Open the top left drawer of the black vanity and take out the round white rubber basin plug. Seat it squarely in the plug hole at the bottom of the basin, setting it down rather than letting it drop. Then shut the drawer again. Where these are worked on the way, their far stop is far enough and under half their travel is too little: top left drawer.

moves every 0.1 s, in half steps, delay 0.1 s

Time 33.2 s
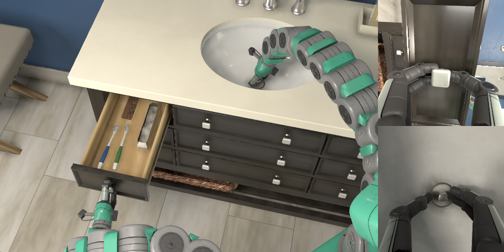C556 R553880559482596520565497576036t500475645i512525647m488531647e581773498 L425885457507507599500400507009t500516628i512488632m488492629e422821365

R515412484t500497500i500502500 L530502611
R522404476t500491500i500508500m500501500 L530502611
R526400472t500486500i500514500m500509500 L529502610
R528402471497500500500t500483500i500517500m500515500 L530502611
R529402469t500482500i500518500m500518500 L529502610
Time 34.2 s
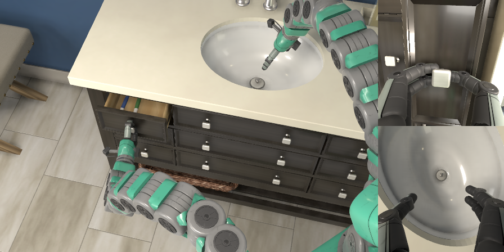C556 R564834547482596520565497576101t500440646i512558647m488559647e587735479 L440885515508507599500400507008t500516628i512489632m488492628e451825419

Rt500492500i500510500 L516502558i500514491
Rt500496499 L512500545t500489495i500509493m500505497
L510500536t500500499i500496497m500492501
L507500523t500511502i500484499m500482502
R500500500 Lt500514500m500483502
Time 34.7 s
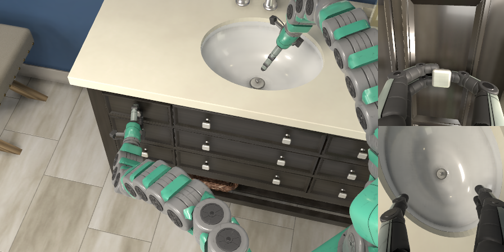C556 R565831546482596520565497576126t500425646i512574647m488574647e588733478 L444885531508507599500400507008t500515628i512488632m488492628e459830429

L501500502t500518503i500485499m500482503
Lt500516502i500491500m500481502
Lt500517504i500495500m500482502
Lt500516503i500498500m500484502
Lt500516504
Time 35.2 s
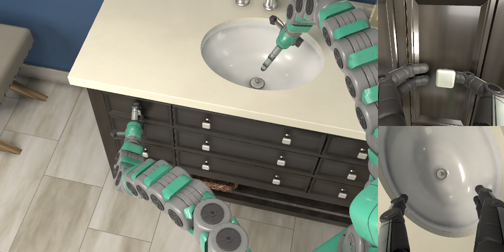C556 R565831546482596520565497576126t500425645i512574647m488574647e588733478 L444886531507509599501400509038t500525627i512470631m488470629e460830429

Lt500512503m500502500
R500500500 Lt500503504i500502499m500507499
Lt500495502i500504499m500511499
L502494499t500490500i500506498m500511498
L500494476497500500500
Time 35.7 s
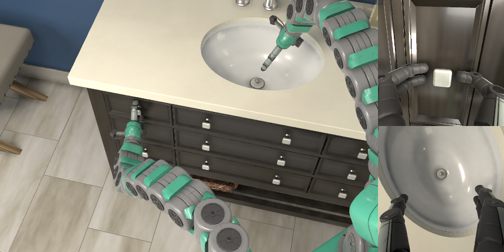C556 R565831546482596520565497576126t500425645i512574647m488574647e588733478 L444885531507508599501400508048t500534628i512471630m488467630e460830429

L496490450t500496501i500502501m500503501
R500500500 L494486423t500511512i500486513m500487513
L492486412t500534519i500463519m500464519
L495486417t500542515i500458515m500459515
L496486432
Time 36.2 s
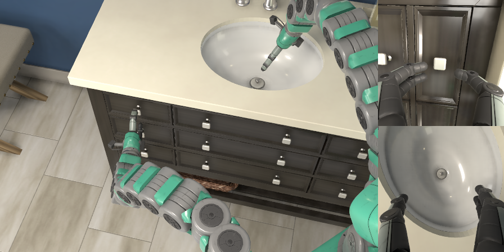C556 R565831546482596520565497576126t500425645i512574647m488574647e588733478 L443883516506509599501400509062t500539641i512461642m488460642e453821419

R500500500 L497492447t500519499
L497494466i500492499m500493499
L498498483
Lt500502499
hold
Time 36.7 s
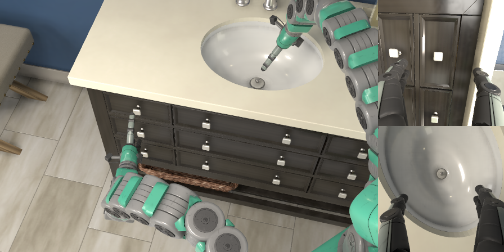C556 R565831546482596520565497576126t500425645i512574647m488574647e588733478 L442880503506509599501400509126t500574646i512427647m488427647e446817408

hold
hold
hold
hold
hold
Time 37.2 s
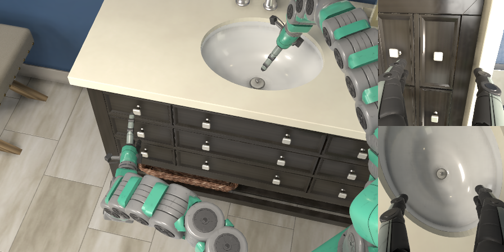C556 R565831546482596520565497576126t500425645i512574647m488574647e588733478 L442880503507509599501400509126t500575645i512426647m488426647e446817408

hold
hold
hold
hold
hold
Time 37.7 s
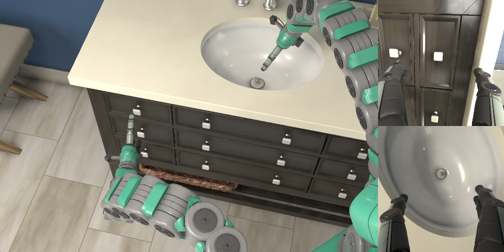C556 R565831546482596520565497576126t500425645i512574647m488574647e588733478 L442880503507509599501400509126t500575645i512426647m488426647e446817408

done
